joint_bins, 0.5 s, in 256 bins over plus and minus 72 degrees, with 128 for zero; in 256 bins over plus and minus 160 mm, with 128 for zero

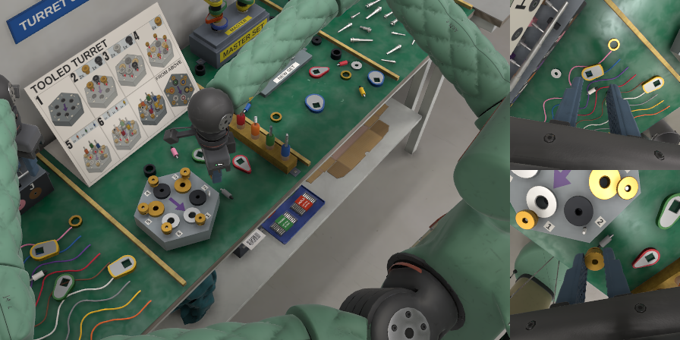R joints 108 10 -101 109 -76 78 -148, 585 191 124, 0 -1 -100, 90 -45 0, 21. L joints 121 63 -114 93 104 -93 -27, 785 513 231, 0 0 -100, -82 -57 0, 29. Torso joints 450. Base. Camera -23 643 1198, 42 -40 -82, -67 -74 2

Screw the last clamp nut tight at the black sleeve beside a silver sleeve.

124 125 128 125 125 127 109 0 128 128 128 128 128 128 128 68 128 128 128 128
